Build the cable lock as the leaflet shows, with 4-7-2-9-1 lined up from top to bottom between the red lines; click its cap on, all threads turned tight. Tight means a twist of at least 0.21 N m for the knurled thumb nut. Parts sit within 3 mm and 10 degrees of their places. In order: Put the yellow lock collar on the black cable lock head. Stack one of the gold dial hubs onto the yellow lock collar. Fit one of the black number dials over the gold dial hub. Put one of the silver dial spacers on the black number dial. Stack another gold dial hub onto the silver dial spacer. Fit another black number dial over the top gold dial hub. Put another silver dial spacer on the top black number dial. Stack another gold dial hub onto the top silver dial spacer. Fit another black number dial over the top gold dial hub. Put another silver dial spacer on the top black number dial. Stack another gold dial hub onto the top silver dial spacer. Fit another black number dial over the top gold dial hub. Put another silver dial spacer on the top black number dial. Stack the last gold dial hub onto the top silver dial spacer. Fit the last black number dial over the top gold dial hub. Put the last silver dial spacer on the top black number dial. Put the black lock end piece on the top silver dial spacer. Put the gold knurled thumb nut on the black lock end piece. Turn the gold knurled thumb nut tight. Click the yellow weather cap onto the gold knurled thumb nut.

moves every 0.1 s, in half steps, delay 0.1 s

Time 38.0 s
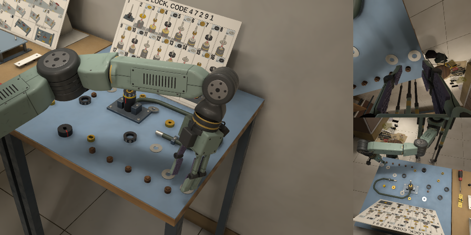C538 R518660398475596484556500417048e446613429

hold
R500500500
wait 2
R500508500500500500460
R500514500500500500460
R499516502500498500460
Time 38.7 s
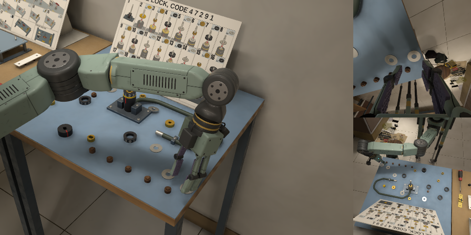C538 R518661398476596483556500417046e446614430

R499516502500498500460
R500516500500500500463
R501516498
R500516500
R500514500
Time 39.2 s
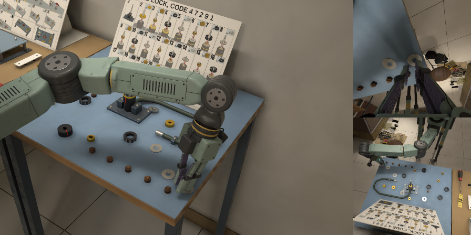C538 R518665398476596483557500418006e445616431

R500510500
R502506501
R510506507
R522506515
R529504522
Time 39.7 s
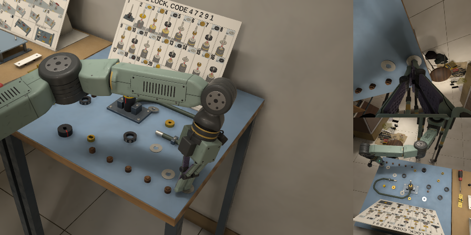C538 R519666399476596483557500418000e447616429

R532504524
R528504519
R518504512
R510502507
R505498503
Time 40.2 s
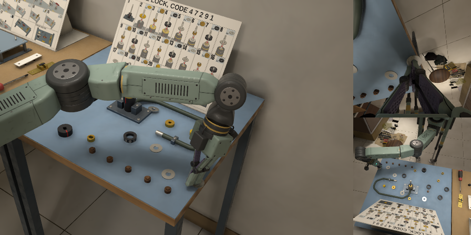C538 R525666404476595483557500418000e451617425

R502488501
R500480500
R501484498
hold
R500500500
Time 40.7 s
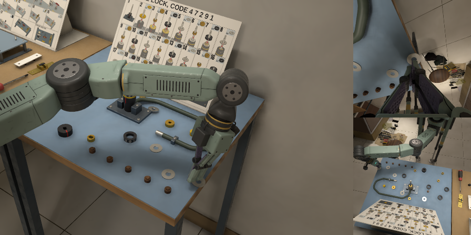C538 R526663404476596483557500418000e452615424

hold
hold
hold
R501500498506494492540
R503500499511490483540
R504498501521484476540
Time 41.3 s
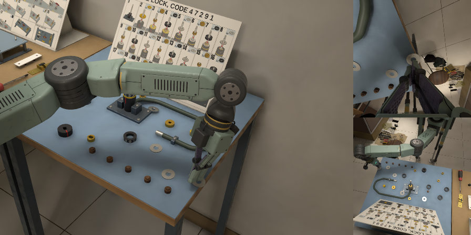C538 R526663404482598487560500420004e448614427

R506498499528480469537
R506498499532478466500
R506496499532476466500
R506498499535476466500e476468508
R504498501537476470500e491490503
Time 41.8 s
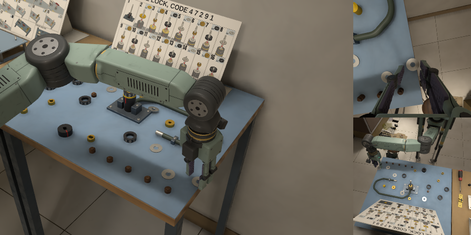C538 R528662404513598517576502435041e439604432

R504498501538476473500e508506496
R506498499540476474500e517502485
R506500499538478475500
R503500499536480479500
R502500501528484487500
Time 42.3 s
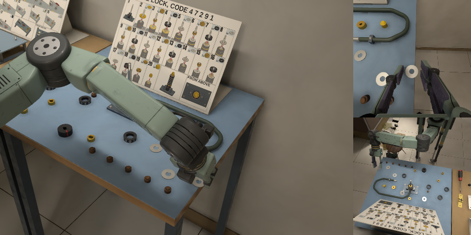C538 R529662404527580553588502453041e443602428

R500502500517490492500
R500502500508496496500
R499500502503498499500
hold
hold
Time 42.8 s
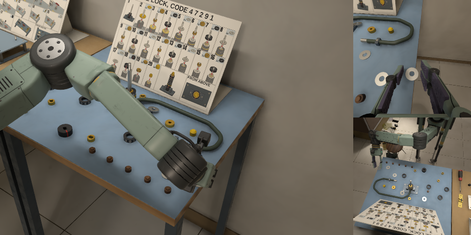C538 R529662404527574561591502458041e445602425

hold
R497510501
R497518501
R499520502
R499516502
R500510500
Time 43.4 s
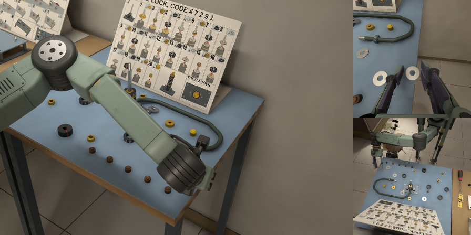C538 R529666404527574561591502458041e446603425

hold
hold
R500500500500498500491
hold
R500500500500500500500
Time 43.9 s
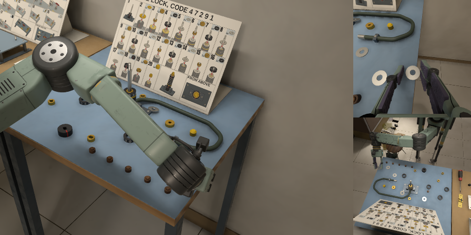C538 R528666404526574562591503459035e446604425

hold
hold
R500500500500500500496
hold
hold
R500500500500500500510
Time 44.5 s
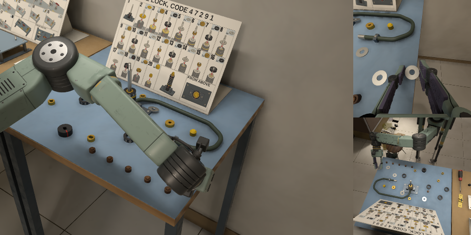C538 R528666404526574562591503458034e446604425

hold
hold
hold
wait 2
R500498500
R500490500500496500500
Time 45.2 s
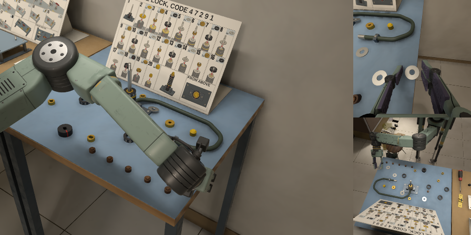C538 R528666404526574562591503458044e446603425

R500484500500488500500
R498484499500478500500
R498488499500476500500
R503492499500480500500
R503496499500488500500
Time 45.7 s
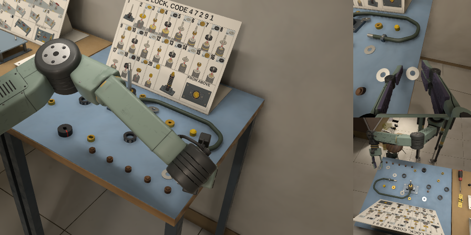C538 R528663404517574565596502473044e450603420

hold
hold
hold
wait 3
R499508502
R499516502
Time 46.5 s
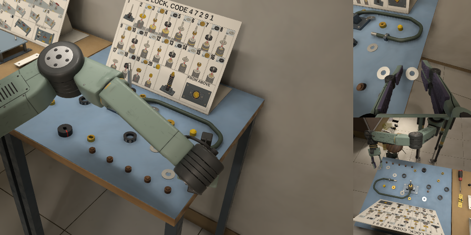C538 R529663404514574565597502476044e450604420

R499520502
R500516500
hold
hold
hold
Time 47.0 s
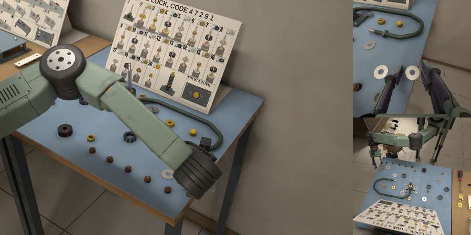C538 R528666404514574565597502476044e451605420

R500500500500500500488
hold
hold
hold
hold
R500500500500500500497
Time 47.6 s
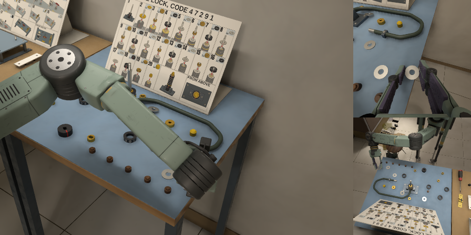C538 R528666404514574565597502476033e451605420

hold
hold
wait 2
R504482508
R506462516
R494442537
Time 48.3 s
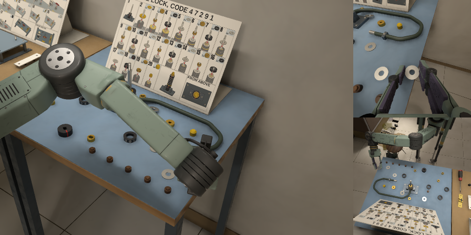C538 R529662406514574565597503476033e450604420

R477430559
R455430578500502500500
R438436588e414464560
R430442593e410490569
R430444590500502500500e408494561
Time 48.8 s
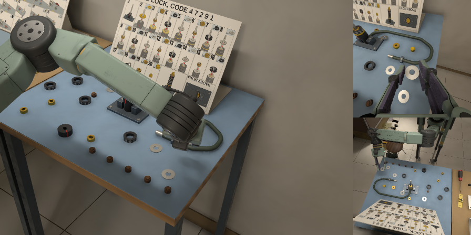C538 R516645426516574565597502475033e430595434

R429442594e400482551
R427440593e407494545
R428444592501500503500e410510543
R430446593501502503500e410506533
R426444595
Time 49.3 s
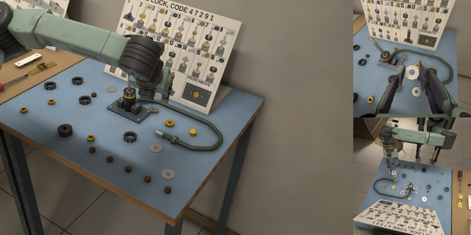C538 R497629452517574565596502472033e404594447

R427448593
R437464583
R447480575500500500500
R462492552
R478498533
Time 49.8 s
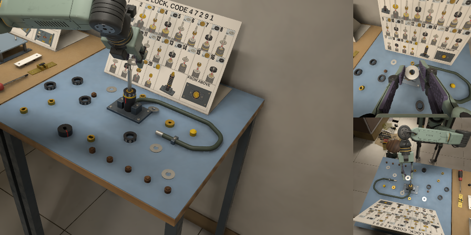C538 R481620473517575564596502472033e384595450

R491500513
R497500505502500501500
R500500500
hold
hold
R501512498
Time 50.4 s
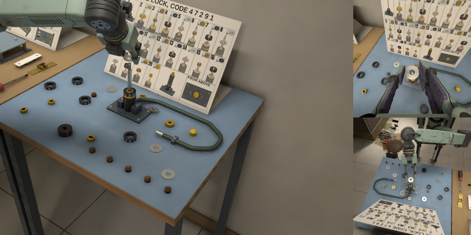C538 R479620475517574565596503472033e382595450

R501524498
R500530500
R499532502
R499530502
R500532500
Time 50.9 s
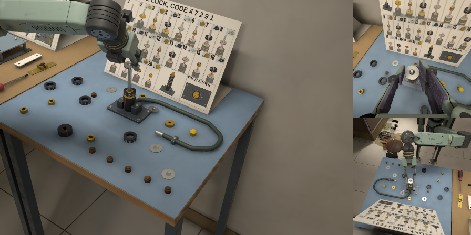C538 R479627475517574565596503472033e382598451

R500540500
R500548500
R500556500
R500556500
R501544498
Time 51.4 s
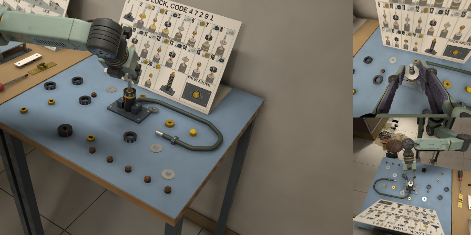C538 R479640475517574565596503472033e381603453

R500528500
R500514500
hold
hold
hold
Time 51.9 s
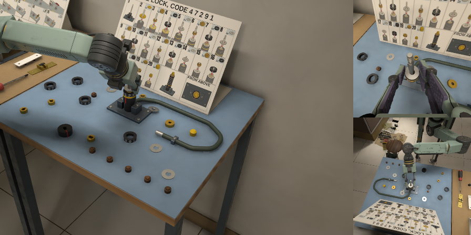C538 R480645475517574565596503472033e381605454

hold
R500498500500500500511
hold
hold
hold
R499498497
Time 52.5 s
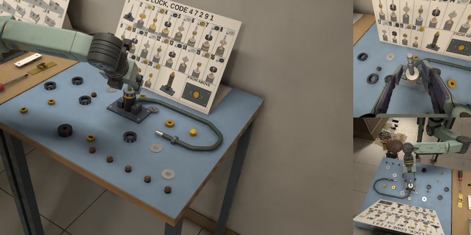C538 R480645475517574565596503472044e381605454

R496486488
R492472476
R489460466
R487456462e494484494
R479466467496506499500
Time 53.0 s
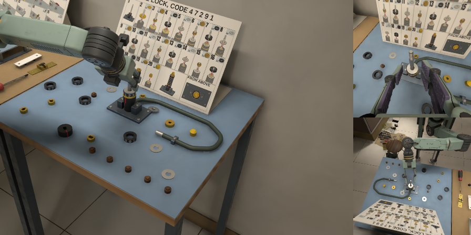C538 R477637468517574565596503472044e380601453

R469478479492512502500
R451498498487518505500
R433518513479528510500
R418532522471538514500
R407538527469546518500
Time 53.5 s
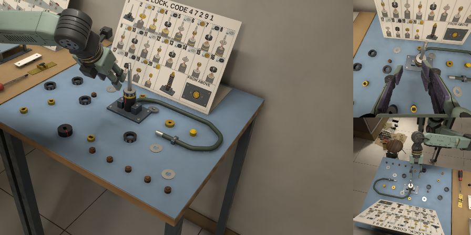C538 R462638467524585547587503451044e361609452

R406538528468550522500
R403538529469552525500
R406538528471552529500
R407538527474550531500e465498484
R404540527479548531500e462466474
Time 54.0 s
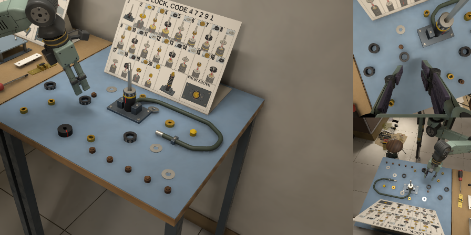C538 R436648475517598511553501415044e343619449

R409538528485542529500e467456473
R431536521490530522500e480464479
R451534515494520515500e486486488
R472530510496510509500e491504496
R488524504e496508499
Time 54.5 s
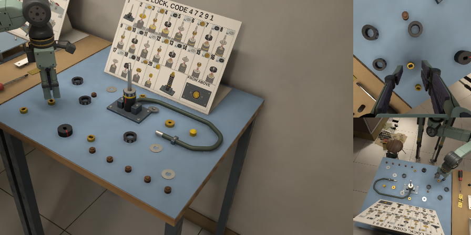C538 R419658480501600500530499405044e338613444

R496514502
hold
R500500500
hold
hold
R500504500502512501490
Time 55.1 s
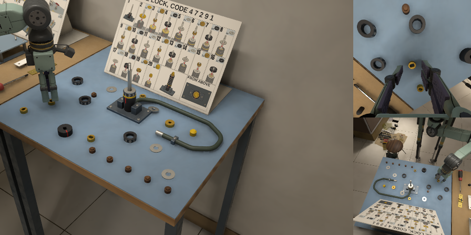C538 R419660480500600500530500405044e337614444

R500510500502526501500
R500518500500534500500
R500522500500534500500
R500524500500522500500
R500522500500510500500
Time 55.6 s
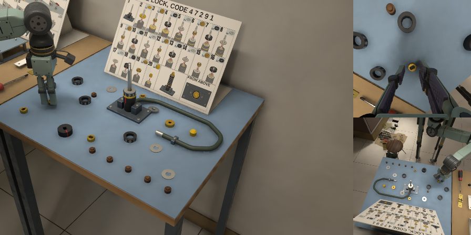C538 R419664480500600500505500400034e337618445

R500514500
hold
hold
hold
R500498500500500500482
hold
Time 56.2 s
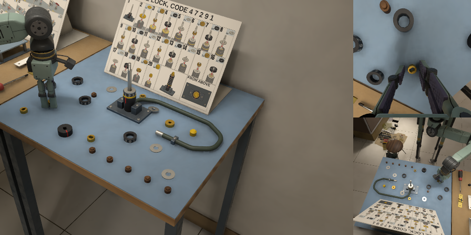C538 R419666480500600500503500400033e337619445

hold
hold
hold
hold
R500502500500500500494
hold
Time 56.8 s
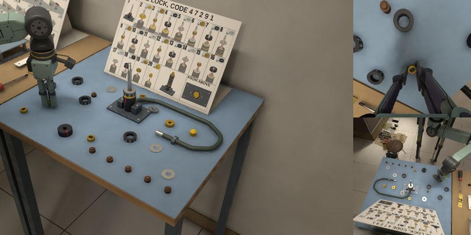C538 R419666480500600500503500400020e337618445

R502492501
R502478501
R507458500500508500500
R519444496500518500500e520452499
R544432496500532500500e540440505
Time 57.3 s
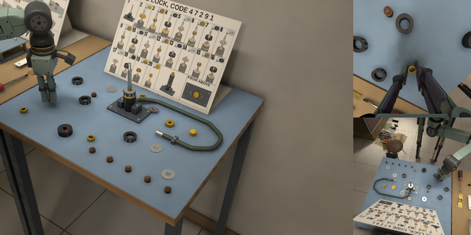C538 R420659480500600500499500400020e339613445

R574426494500548500500e569454520
R595424495500560500500e590466527
R604424493500568500500
R608422491500572500500
R609426492501572498500
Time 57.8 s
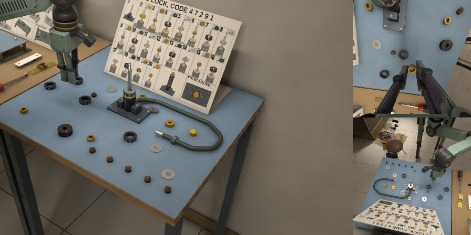C538 R443638478500600500448500414020e365602451

R607430492501568498500
R607436492501564498500
R602448492503554499500
R584472494503536499500
R563488497503522499500
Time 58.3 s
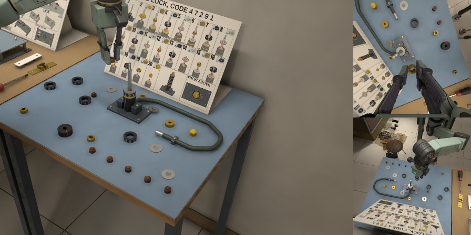C538 R472621476500600499410500457020e395597450

R542498499
R524502500501502498500
hold
R502500501500500500500
hold
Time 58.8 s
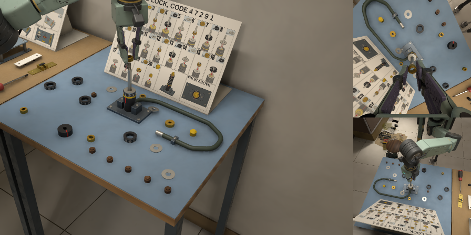C538 R480621476500600500407500463020e402596448

hold
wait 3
R499500502
hold
hold
hold
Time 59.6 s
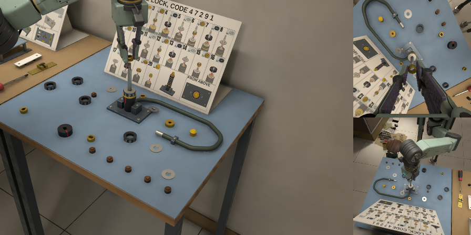C538 R480621476500600500407500463020e402596448

R501510503
R501522503
R499530502
R500534500
R499534502
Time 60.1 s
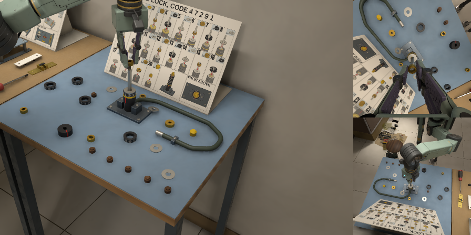C538 R480627476500600500407500463020e400599450

R499532502
R497542501
R499558502
R499562502
R499560502
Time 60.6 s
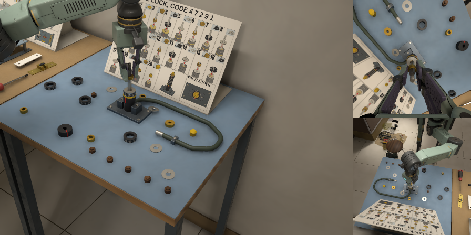C538 R480639476500600500407500463020e396606453

R499546502
R499528502
R499514502
hold
hold
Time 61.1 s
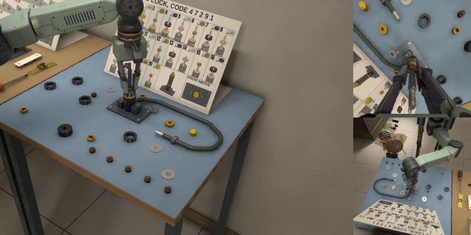C538 R480646476500600500407500463020e395609454

R499504502500500500529
hold
hold
hold
hold
hold
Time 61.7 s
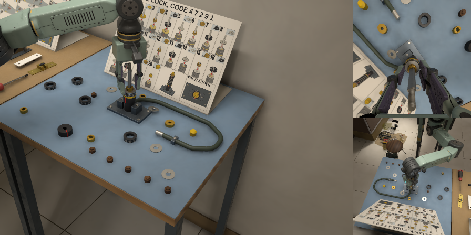C538 R479647476500600500407500463045e395609454

hold
hold
R500488500
R500470500
R500444500
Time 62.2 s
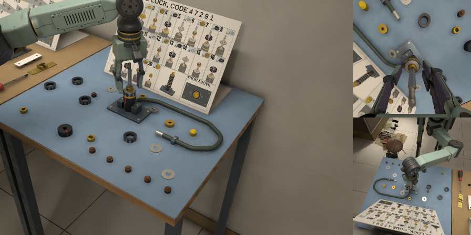C538 R479644476500600500407500463049e395608454

R500416500
R501408496500498500500
R501416491
R503442481502500501500
R505474467505500503500
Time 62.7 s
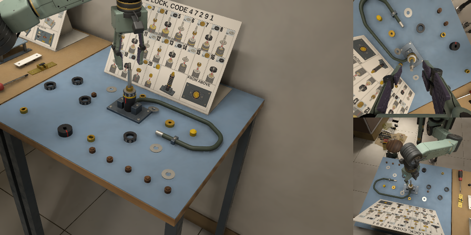C538 R480623474501600500407501463049e400597449

R506508451509498504500
R508538438515498506500
R509564429522498510500
R512582421527498513500
R513590417530500513500
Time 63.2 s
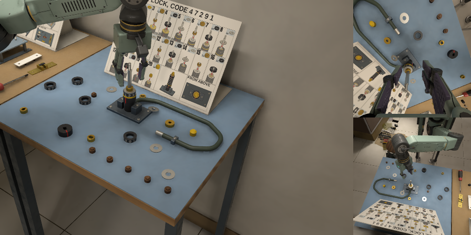C538 R482635457493598518408500461049e399596449

R511590420528500512500
R508582431524498511500
R507572447516498508500
R505554467509500504500
R501538484
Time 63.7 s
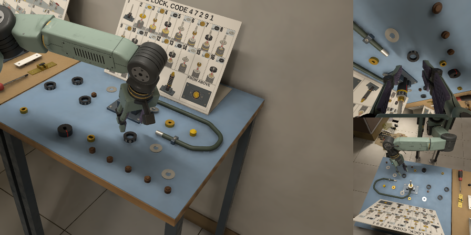C538 R484656440484591538408500460049e409598447

R500520493
R499508497
R500502500
hold
hold
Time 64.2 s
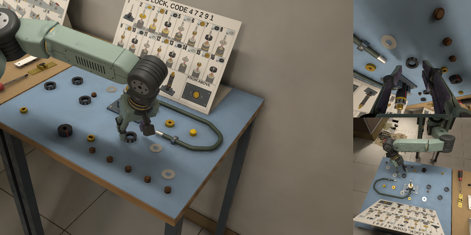C538 R484658439484591537408500461049e409599447

hold
R499502502492500497500
R498504506485500494500
R497508512476500489500
R494508513468500486500
R494510513464500485500
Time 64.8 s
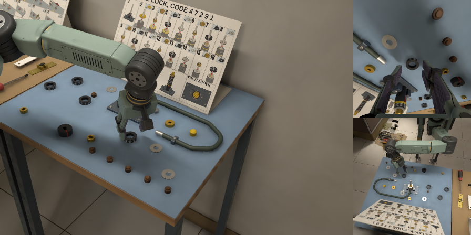C538 R484659441490596524408500461049e402604452

R494510513464500485500
R496516509473500489500
R498522506484500492500
R501524503492500497500
R499522502
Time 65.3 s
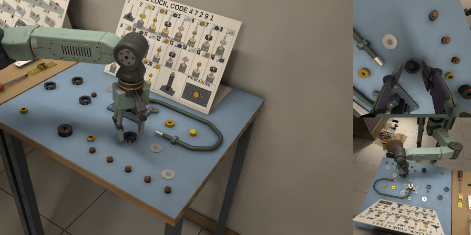C538 R483664443500600501408500461049e394614456

R500512500
R500504500
hold
hold
R500500500500500500483
hold
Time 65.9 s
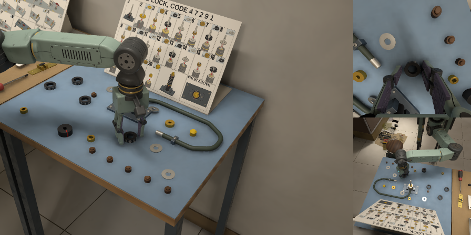C538 R483666444500600500408500461048e394615456

hold
hold
hold
hold
R500500500500500500493
